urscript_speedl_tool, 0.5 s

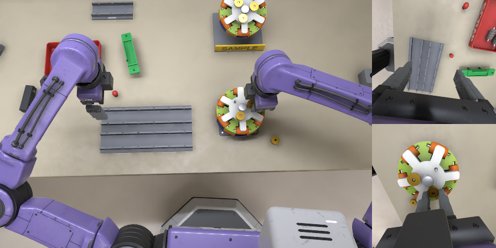R 197 865 318, 0 100 1, -6 -1 100, 24. L -215 785 306, 0 100 0, -3 0 100, 94. Base. Camera 963, 0 96 29, 100 0 0

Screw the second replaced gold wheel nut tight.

speedl(in_tool([0.002, -0.005, 0.001, 0.00, 0.00, 0.47]), a=5) # right
rq_move(151) # right
speedl(in_tool([0.000, 0.000, 0.000, 0.00, 0.00, 0.00]), a=5) # left
rq_move(0) # left
set_base([0.000, 0.000, 0.000])
